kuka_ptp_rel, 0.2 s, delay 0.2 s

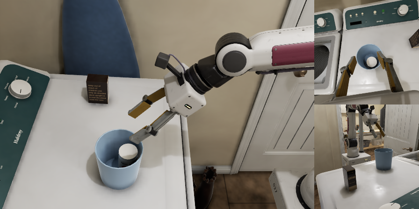R joints 7 1 102 16 33 157, 598 -25 1218, 71 7 -70, 10 -99 1, 67. Camera 553 423 1766, 0 -68 -73, -100 0 0

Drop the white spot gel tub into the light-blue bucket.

END
